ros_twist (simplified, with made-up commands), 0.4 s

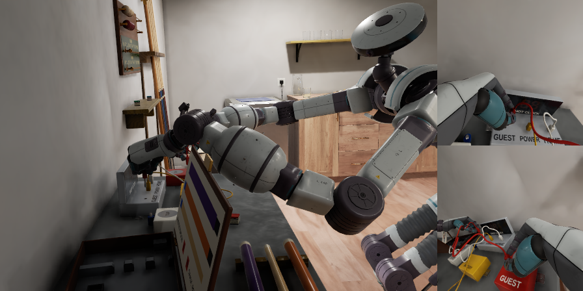R 886 2 93, -18 82 -54, 95 29 12, 2, tips 21 42 153, 24 72 155, 9 56 78. L 963 327 134, 25 -65 -72, -93 -35 0, 0, tips 20 -44 153, 24 -72 155, 9 -56 79. Base. Camera 652 1478 441, 7 -98 -20, -100 -7 -4

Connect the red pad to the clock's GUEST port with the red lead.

right_twist: {linear: {x: 0.001, y: 0.000, z: -0.008}, angular: {x: 0.00, y: 0.00, z: 0.00}}
right_gripper: {position: 0.000}
right_thumb: {thumb_x: 0.000, thumb_y: 0.000, thumb_z: 0.000}
right_index: {index_x: 0.000, index_y: 0.000, index_z: 0.000}
right_middle: {middle_x: 0.000, middle_y: 0.000, middle_z: 0.000}
left_twist: {linear: {x: 0.011, y: -0.001, z: -0.051}, angular: {x: 0.00, y: 0.00, z: 0.10}}
left_gripper: {position: 0.000}
left_thumb: {thumb_x: -0.003, thumb_y: 0.016, thumb_z: 0.007}
left_index: {index_x: -0.003, index_y: -0.014, index_z: 0.007}
left_middle: {middle_x: 0.000, middle_y: 0.000, middle_z: 0.000}
cmd_vel: {linear: {x: 0.000, y: 0.000}, angular: {z: 0.000}}
